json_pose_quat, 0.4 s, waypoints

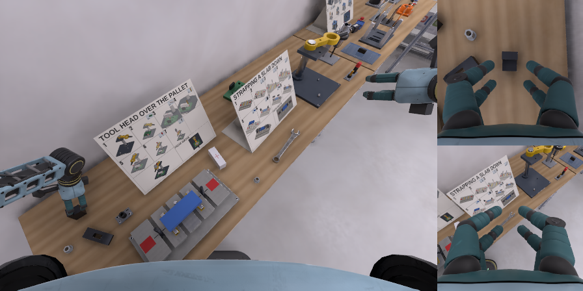R 498 -389 1269, 76 7 -64, 9 -100 0, 24, tips 19 -20 131, 19 20 131, -19 20 131, -19 -20 131. L 325 523 889, -28 36 -89, 78 62 0, 48, tips 19 32 131, 19 -32 131, -19 -32 131, -19 32 131. Base. Head 0 57. Camera 122 0 1587, 54 0 -84, 0 -100 0
{"right": {"position": [0.498, -0.389, 1.269], "rotation": [0.019, -0.906, -0.040, -0.422], "gripper": 0.024, "thumb": [0.019, -0.020, 0.131], "index": [0.019, 0.020, 0.131], "middle": [-0.019, 0.020, 0.131], "ring": [-0.019, -0.020, 0.131]}, "left": {"position": [0.325, 0.523, 0.889], "rotation": [0.210, -0.422, -0.876, -0.103], "gripper": 0.048, "thumb": [0.019, 0.032, 0.131], "index": [0.019, -0.032, 0.131], "middle": [-0.019, -0.032, 0.131], "ring": [-0.019, 0.032, 0.131]}, "base": [0.000, 0.000, 0.000], "head": [-0.001, 0.999]}

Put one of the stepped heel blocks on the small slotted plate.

{"right": {"ring": [-0.019, -0.021, 0.131]}, "left": {"position": [0.309, 0.542, 0.837], "rotation": [0.210, -0.426, -0.874, -0.103], "middle": [-0.019, -0.033, 0.131]}}
